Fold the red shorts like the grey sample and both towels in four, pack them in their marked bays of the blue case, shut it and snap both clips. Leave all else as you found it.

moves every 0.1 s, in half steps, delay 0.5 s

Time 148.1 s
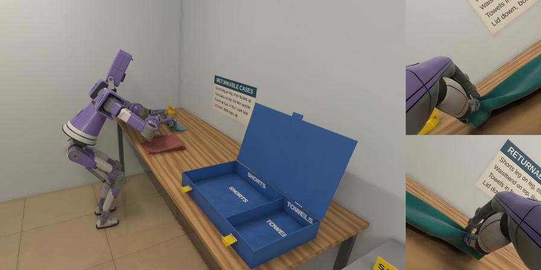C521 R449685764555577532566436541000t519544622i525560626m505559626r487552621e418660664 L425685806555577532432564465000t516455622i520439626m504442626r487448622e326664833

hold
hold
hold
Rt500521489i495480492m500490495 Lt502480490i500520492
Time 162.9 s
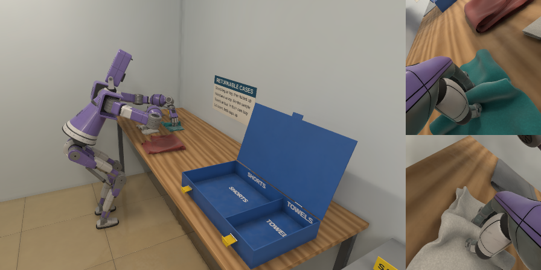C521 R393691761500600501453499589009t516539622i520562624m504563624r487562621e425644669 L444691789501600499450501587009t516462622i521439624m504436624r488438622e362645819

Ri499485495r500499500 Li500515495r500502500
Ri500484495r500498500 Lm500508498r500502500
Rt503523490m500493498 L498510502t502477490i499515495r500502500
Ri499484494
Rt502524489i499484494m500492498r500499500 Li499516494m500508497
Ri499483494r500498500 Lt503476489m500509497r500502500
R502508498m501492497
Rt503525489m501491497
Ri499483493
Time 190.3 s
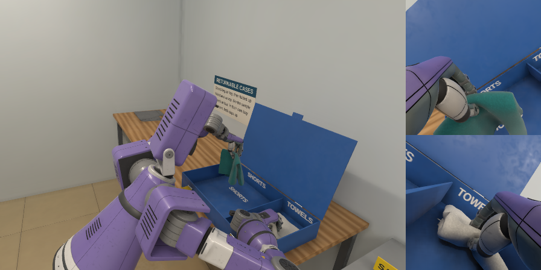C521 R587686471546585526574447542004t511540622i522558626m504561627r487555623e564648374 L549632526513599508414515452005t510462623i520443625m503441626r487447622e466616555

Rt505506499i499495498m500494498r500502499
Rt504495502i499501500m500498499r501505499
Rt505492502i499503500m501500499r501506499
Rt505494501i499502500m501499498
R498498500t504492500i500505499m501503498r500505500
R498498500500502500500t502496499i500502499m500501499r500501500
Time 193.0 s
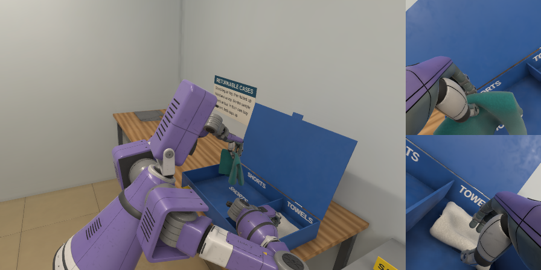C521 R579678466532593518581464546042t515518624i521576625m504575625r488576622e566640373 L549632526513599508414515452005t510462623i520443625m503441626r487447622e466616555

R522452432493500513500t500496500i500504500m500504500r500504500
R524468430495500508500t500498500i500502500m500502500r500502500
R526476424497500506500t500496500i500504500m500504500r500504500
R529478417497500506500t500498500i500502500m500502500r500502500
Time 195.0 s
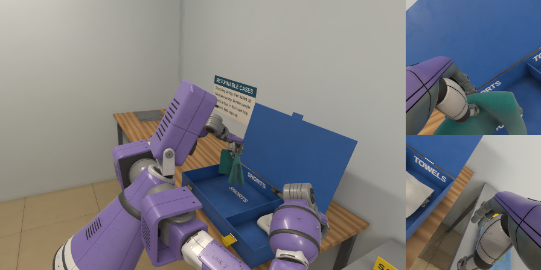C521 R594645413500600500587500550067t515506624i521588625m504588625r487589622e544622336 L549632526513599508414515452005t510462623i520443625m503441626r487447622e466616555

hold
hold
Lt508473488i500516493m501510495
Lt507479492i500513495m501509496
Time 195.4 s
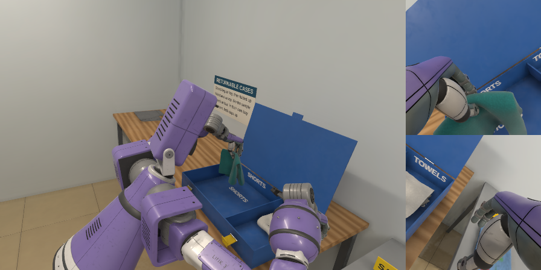C521 R594645413500600500587500550067t515506624i521588625m504588625r487589622e544622336 L549632526513599508414515452005t510462623i520443625m503441626r487447622e466616555

Lt506482494i500511496m501507497
Lt506485495i500509497
Lt505487496i500508497m501506497
Lt505488497i499507498m501506498
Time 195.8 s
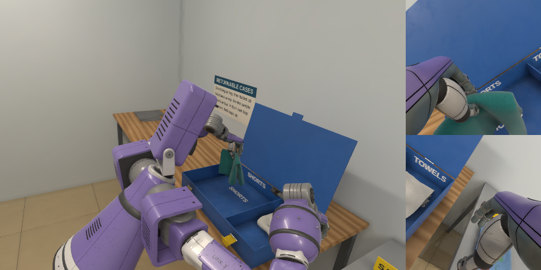C521 R594645413500600500587500550067t515506624i521588625m504588625r487589622e544622336 L549632526513599508414515452005t510462623i520443625m503441626r487447622e466616555

Lt505489497
Lt504490497i499506498m500505498
Lt504490497
hold
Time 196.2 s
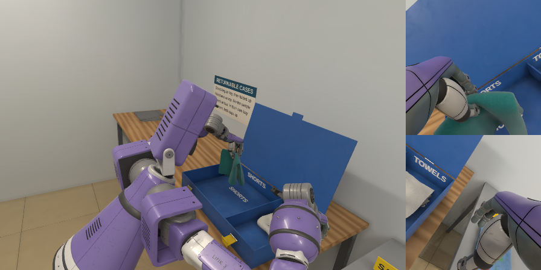C521 R594645413500600500587500550067t515506624i521588625m504588625r487589622e544622336 L549632526513599508414515452006t511463624i521442626m504441626r487447622e466616555

Lt504490498
Lt504491498
hold
hold
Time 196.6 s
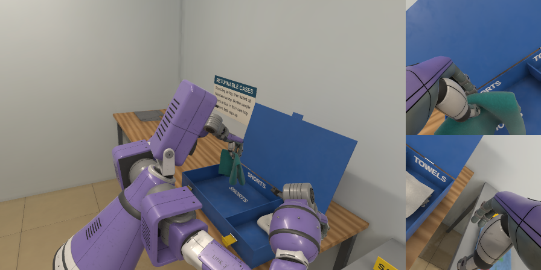C521 R594645413500600500587500550067t515506624i521588625m504588625r487589622e544622336 L549632526513599508414515452007t511463624i521442626m504441626r487447622e466616555

hold
hold
hold
hold
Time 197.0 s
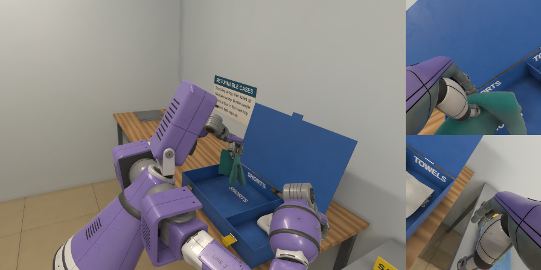C521 R594645413500600500587500550067t515506624i521588625m504588625r487589622e544622336 L549632526513599508414515452007t512463625i521442626m504441626r487447622e466616555

hold
hold
hold
hold
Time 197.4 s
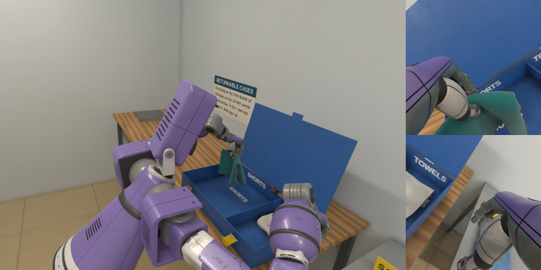C521 R594645413500600500587500550067t515506624i521588625m504588625r487589622e544622336 L549632526513599508414515452007t512463625i521442626m504441626r487448622e466616555

hold
Rt500498500i500502500m500501500r500499500
Rt500493501i501507501m500505501r500487498
Rt500487500i502511501m501511501r501463482
Rt501485498i503515499m502515500r502454458
Rt501489498i502510498m502513499r502468452
Ri501506498r502487466
hold
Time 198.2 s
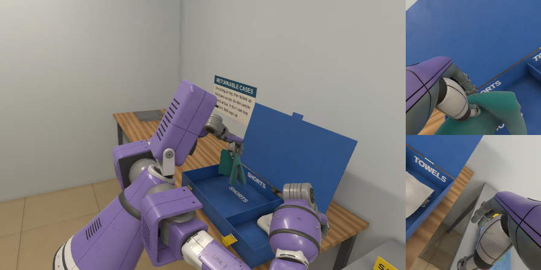C521 R594645413500600500587500550068t515506625i521588625m504588625r487589622e544622336 L549632526513599508414515452007t512463625i521442626m504441626r487448622e466616555

Rr501499493
R498500504t500502501i500498501m500499501r500500495
R487502533502500498500i500498501m500498500
R471502567i500496501m500497500e535496529
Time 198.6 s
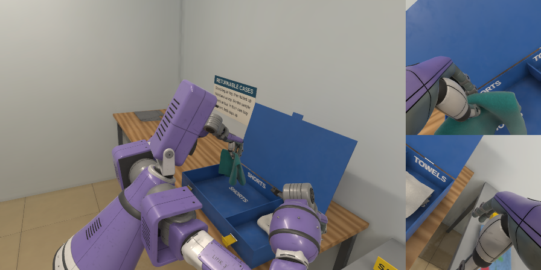C521 R594645413500600500587500550096t515491624i524604625m506603626r489542584e544622336 L549632526513599508414515452007t512463625i521442626m504441626r487448622e466616555

R465506583502500496500t500503501i500497501m500499500e546494542
R467508583504500496500t500508502i500495501m500497500r500500499e544496546
R470510579504500496500t500503501i500498500m500499500r500501500e545500552
R472512577504500496500t500507502i500497501m500496501r500500499e543498555
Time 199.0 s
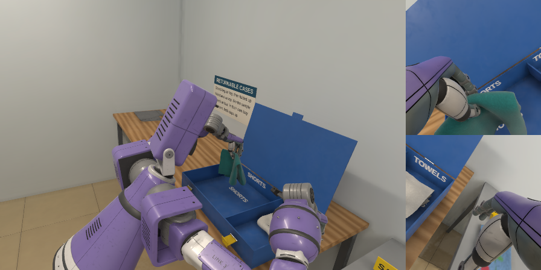C521 R594645414500600500587500550096t515488623i524606624m506606625r490540567e544622337 L549632526513599508414515452007t512463625i521442626m504441626r487448622e466616555

R476516572504500496500t499498499i500500499m500498500r500500501
R480516570503500494500t499500500i500499500
R483518564t500508502i500495501m500495500r500500499
R487518559504500496500t500501500i500499500m500497500r499500500
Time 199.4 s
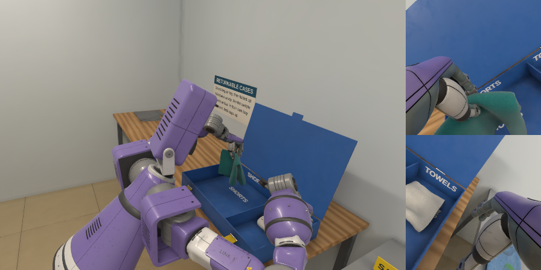C521 R588646429503600502587497549095t515493624i524602626m506603625r490540566e552621345 L549633526513599508414515452007t512463625i521442626m504441626r487448622e466616555

R489522557503500494500t500500499i500497499m500495500r500499500
R493526557503500494500t500499498i500497499m500496500r500500501
R495532557503500494500t500505499m500495500
R499540554503500494500t500508499i500495500m500495500
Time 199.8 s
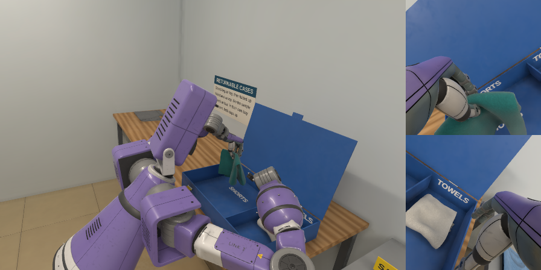C521 R583649445507600504587492549089t515495625i524598626m506600625r490540566e561621357 L549632526513599508414515452007t512463625i521442626m504441626r487448622e466616555

R500546548505500494500t500503500m500495500e511520539
R503550540505500494500t500503500i500496500m500495500
R504554526t500503500i500495500m500495500
R505560516502498496500t500506500m500495500
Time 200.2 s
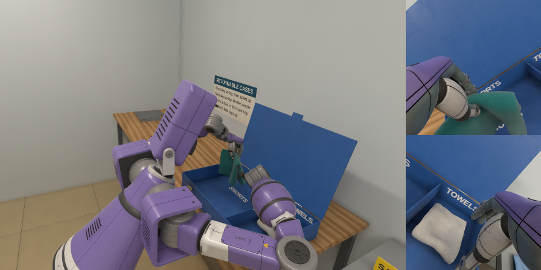C521 R580653458510599506586488549082t515498625i524595625m506595625r490540566e566624369 L549632526513599508414515452007t512463625i521442626m504441626r487448622e466616555

R507570509t500503500i500495500m500495500
R506578505t500503500i500495500m500496500
R502552504t500503500e496522502
R500522500i500497500e498504500
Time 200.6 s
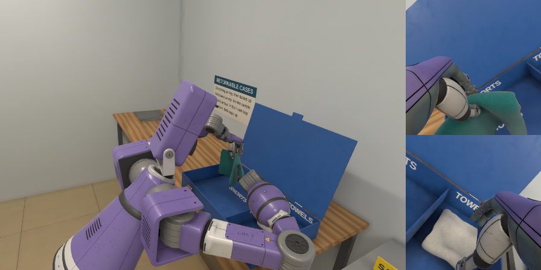C521 R581663468515599509586483548071t515504625i524590625m506589626r490540566e569628378 L549632526513599508414515452007t512463625i521442626m504441626r487448622e466616555

Rt500499500i500499500
Rt500506499i500496499m500496499r500500498
Rt500501500i500499500m500499500r500500499
Rt500503500i500499500m500498500
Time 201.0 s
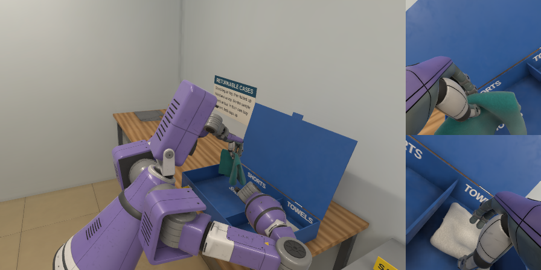C521 R582677471516598509585481549060t515508625i524584625m506583626r490540566e568637379 L549632526513599508414515452007t512463625i521442626m504441626r487448622e466616555

Rt500499500i500502500m500502500r500500501
R502502500t500501500i500501500m501500500
R507510493i501500500
R509518489t500502500i500499500m500499500
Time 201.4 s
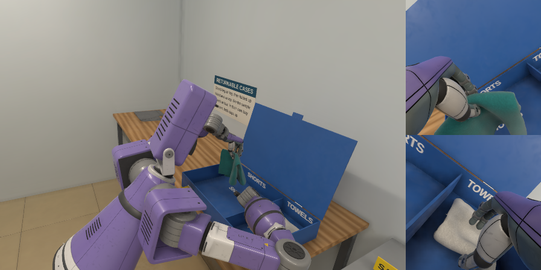C521 R582680471516598510585481549056t515511625i524581625m506581625r490540566e568637379 L549632526513599508414515452007t512463625i521442626m504441626r487448622e466616555

R509522489500502500500t500506500i500496500m500497500r500500499
R507524493t500501500i500499500m500499500r500500501
R504528498r500500501
R500526500i500501500m500501500r500500501
R500514500
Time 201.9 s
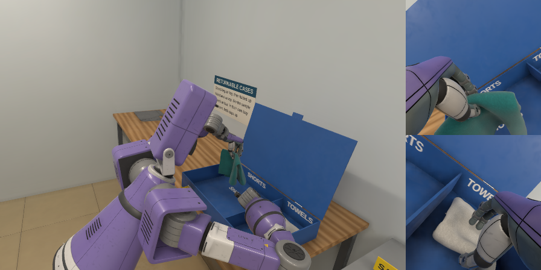C521 R583681470516598510585481549052t515513624i524581625m507580625r490540566e568637378 L549632526513599508414515452007t512463625i521442626m504441626r487448622e466616555

R500504500t500499500
hold
hold
hold
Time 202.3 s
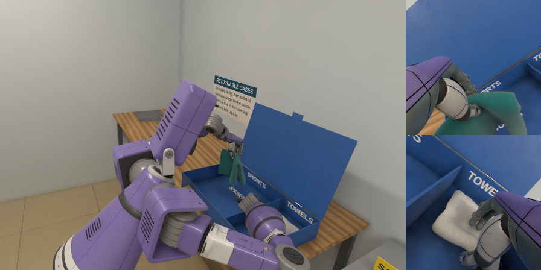C521 R584687469516598510586481548049t515515624i524579625m507579625r490540567e567640377 L549632526513599508414515452007t512463625i521442626m504441626r487448622e466616555

R500504500
hold
R500506500
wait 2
R500502500
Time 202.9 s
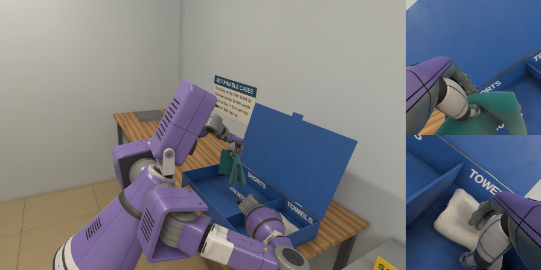C521 R584688469517598510586481548050t515514624i524579625m507579625r490540567e567641377 L549632526513599508414515452007t512463625i521442626m504441626r487448622e466616555

R500504500
hold
R500504500
R500504500
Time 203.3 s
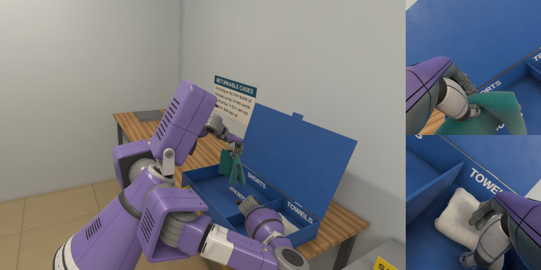C521 R584688469517598510586481548050t515514624i524579625m507579625r490540567e567641377 L549632526513599508414515452007t512463625i521442626m504441626r487448622e466616555

R500506500
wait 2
Rm499501501
hold
Ri499500501
Rm500501500
Rt500499500
Rt500501500i500499500m500499500
R502504500t501506499i500497499m500497499r500500499
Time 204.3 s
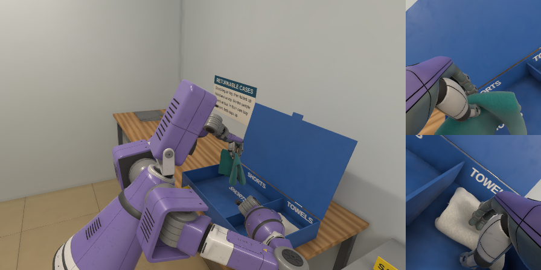C521 R584689469517598510586481548050t515514624i524580625m506580626r490540567e567642377 L549632526513599508414515452007t512463625i521442626m504441626r487448622e466616555

R504504502t501511499i500495499m500494499r500500497
R506504501t501516498i500492499m500492499
R504504502t500511498i500493499m500493499r500500497
Rt501512498i500491499m500491499r500500497
R502504502498500502500t501510498i499491499m500492499
R504506502m500493499r500500497
Rt500507499i499493499m500493499r500500497
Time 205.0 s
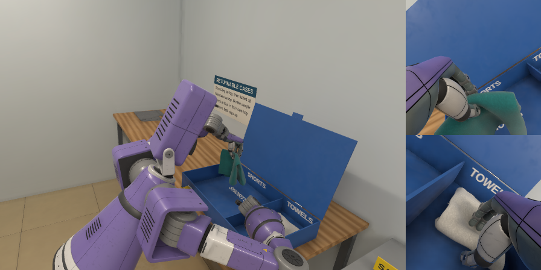C521 R584689469517598510586481548043t515519624i523578625m506578625r490540566e567642377 L549632526513599508414515452007t512463625i521442626m504441626r487448622e466616555

R502506500t499503499i500494499
R504506500t499505499i500493499m500494499r500501497
R504506502t499504499
Rt500506499i500494499m500495499r500501498
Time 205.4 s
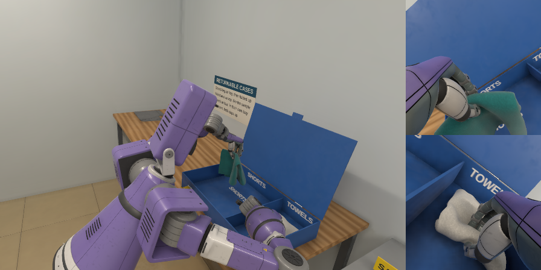C521 R585689469517598510586481548021t516533622i523570625m506569624r490540562e567642377 L549632526513599508414515452007t512463625i521442626m504441626r487448622e466616555

R502506500t500507498i500494499m500495499r500501499
R504506502m500495499r500501499
Rt500508498i499494499m500494499r500501499
R504506502i499494499r500501499
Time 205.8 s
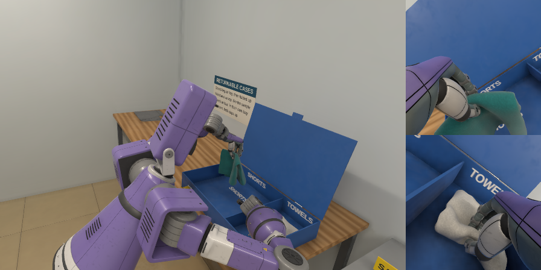C521 R586689470516598510586481548013t517537621i523565624m506565623r490541559e567642378 L549632526513599508414515452007t512463625i521442626m504441626r487448622e466616555

R504506502
R504506502t500509497i499494498m500495498
R504506502t500510497i499494498m500495498
R506506501
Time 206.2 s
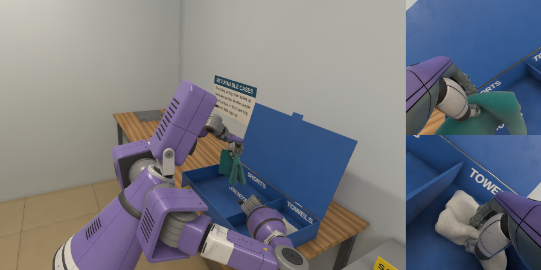C521 R587689470516598509586481548010t517538622i523563624m506562623r490542557e567642378 L549632526513599508414515452007t512463625i521442626m504441626r487448622e466616555

R506504503m500495499
hold
R504506502
R504506502i500494498m500494498
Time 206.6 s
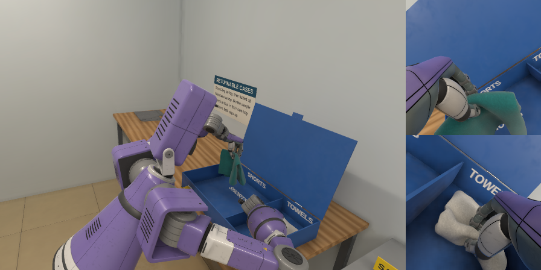C521 R587689470516598509586481548009t517537622i523562625m506561624r490543556e567642378 L549632526513599508414515452007t512463625i521442626m504441626r487448622e466616555

hold
hold
hold
hold
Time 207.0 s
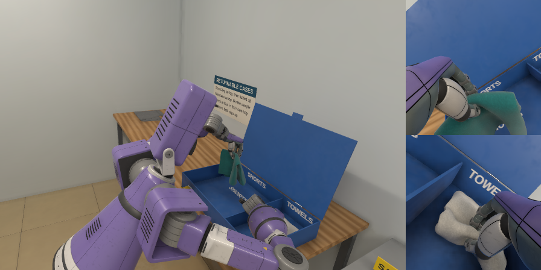C521 R588689471516598509586481548009t517537622i523561624m506561624r490543556e567642379 L549632526513599508414515452007t512463625i521442626m504441626r487448622e466616555

hold
R506482503
R513466509
R519456512t500511497i499493499
R519454512m499494498
R521454512i499493498
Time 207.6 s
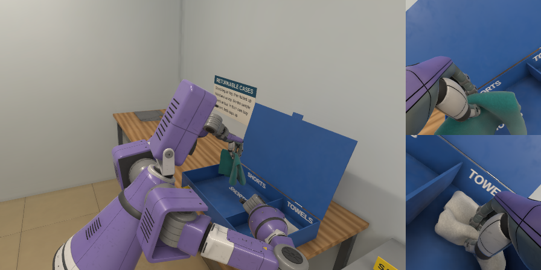C521 R589689471516598509586481548009t517537622i524561624m507560624r490543556e567642379 L549632526513599508414515452007t512463625i521442626m504441626r487448622e466616555

R523456514498498502500t500512496i499492498m499493498
R527460516497498506500i499492497e508470519
R532460517497500506500m500493497
R532462517497500506500t500513495i499492497m500493497
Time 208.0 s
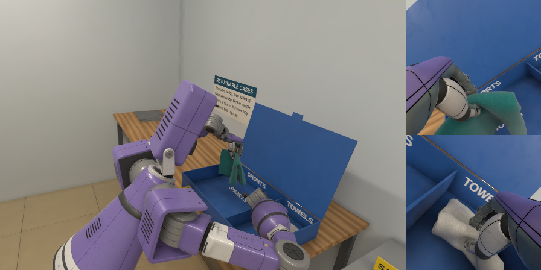C521 R591682473516598509586482548009t517537623i524562625m507561624r490543556e568639380 L549632526513599508414515452007t512463625i521442626m504441626r487448622e466616555

R530460518497500506500
R527458514496500504500
R523456512498500504500
R519456510498500504500
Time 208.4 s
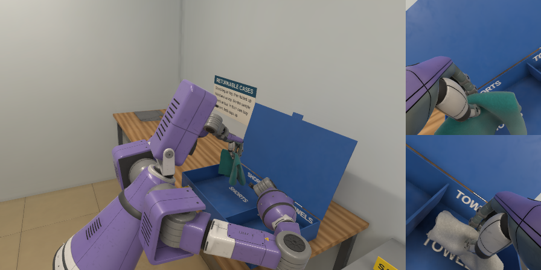C521 R597673476513599507586485549008t517537623i524561625m506560625r490543556e569634383 L549632526513599508414515452007t512463625i521442626m504441626r487448622e466616555

R517452511496500504500
R513450507496500504500
R508450505498500504500e499468514
R504450502
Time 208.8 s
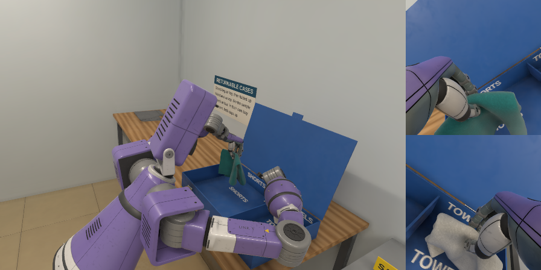C521 R603664479509599505586490549008t517537623i524561625m506560625r490543556e571629389 L549632526513599508414515452007t512463625i521442626m504441626r487448622e466616555

R500450500
R498452500
R498448500498500500500
R496448496
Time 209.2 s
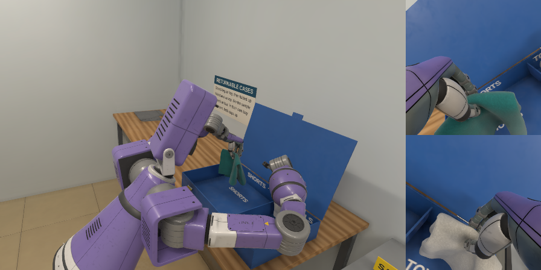C521 R606654481505600503587494549008t517537623i524560625m506560624r490543556e571624393 L549632526513599508414515452007t512463625i521442626m504441626r487448622e466616555

R494452497
R496472498
R500488500
hold
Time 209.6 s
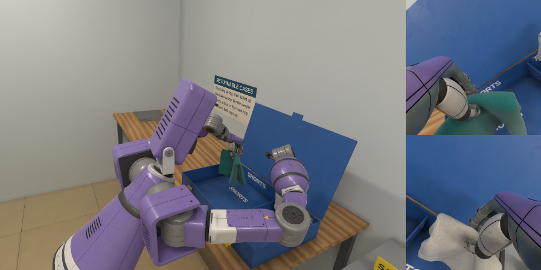C521 R606644481505600503587495550008t517537623i524560625m506560624r490543556e571619395 L549632526513599508414515452007t512463625i521442626m504441626r487448622e466616555

R500500500
hold
hold
hold
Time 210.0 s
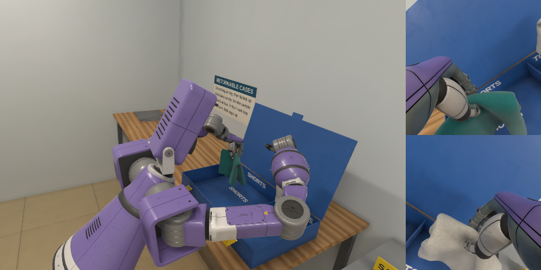C521 R605636481505600502587495549008t517537623i524560625m506560624r490543556e570614397 L549632526513599508414515452007t512463625i521442626m504441626r487448622e466615555

hold
hold
hold
hold
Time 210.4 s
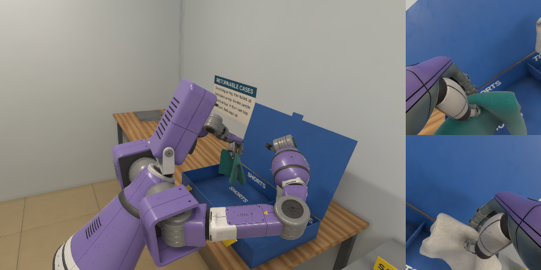C521 R605635481505600502587495549008t517537623i524560625m506560624r490543556e570614397 L549632526513599508414515452007t512463625i521442626m504441626r487448622e466615555

hold
hold
hold
hold
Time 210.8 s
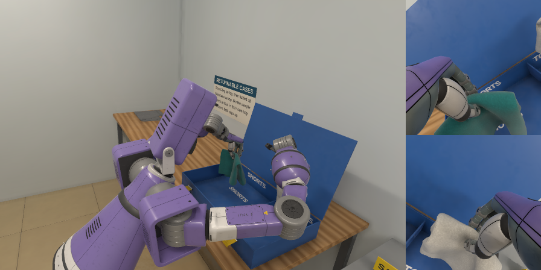C521 R605636481505600502587495549008t517537623i524560625m506560624r490543556e570614397 L549632526513599508414515452007t512463625i521442626m504441626r487448622e466615555

hold
hold
hold
hold
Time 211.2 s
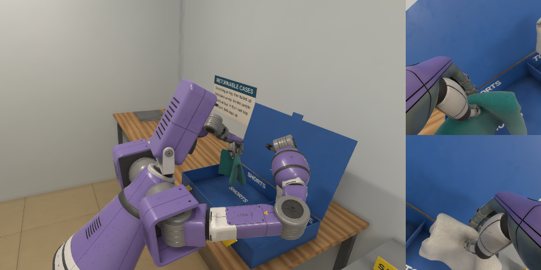C521 R605636481505600502587495549008t517537623i524560625m506560624r490543556e570614397 L549632526513599508414515452007t512463625i521442626m504441626r487448622e466615555

hold
hold
hold
hold
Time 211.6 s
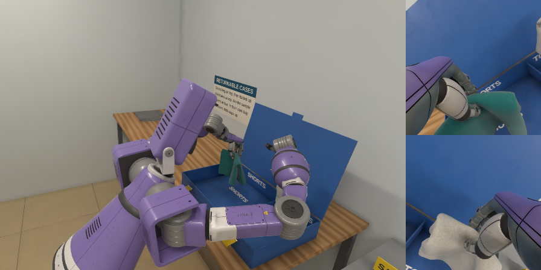C521 R605636481505600502587495549008t517537623i524560625m506560624r490543556e570614397 L549632526513599508414515452007t512463625i521442626m504441626r487448622e466615555

hold
hold
hold
hold
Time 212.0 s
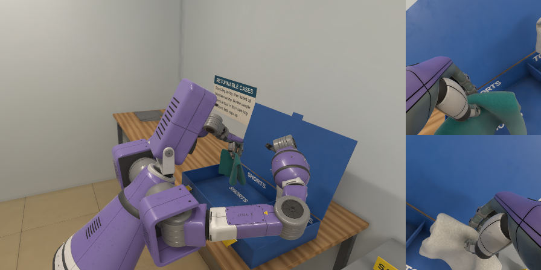C521 R605636481505600502587495549008t517537623i524560625m506560624r490543556e570614397 L549632526513599508414515452007t512463625i521442626m504441626r487448622e466615555

hold
hold
hold
R507498485 L504500478500504502500
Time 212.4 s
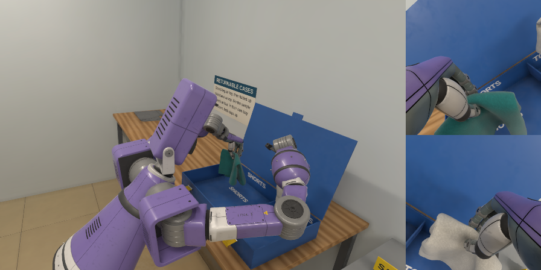C521 R605636481505600502587495549008t517537623i524560625m506559624r490543556e570614397 L549632526513599508414515452007t512463625i521442626m504441626r487448622e466615555

R512494471 L510500455498506504500
R515492463502500502500 L513498443499508506500
R515494465e499496468 L511498445497508506500
R513494467 L509500445496508504500
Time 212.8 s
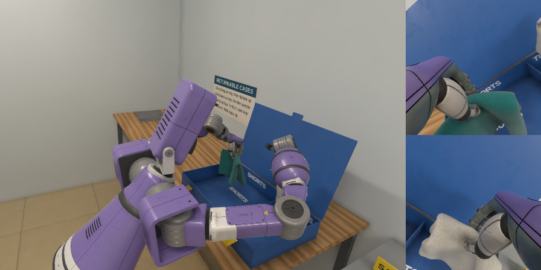C521 R605636481505600502587495549008t517537623i524560625m506559624r490543556e570614397 L549632526513599508414515452007t512463625i521442626m504441626r487448622e466615555

R513494467 L509500445496508504500
R515492467 L509498443499510506500
R515494467 L509500445499510506500
R513494469 L510500447496508504500
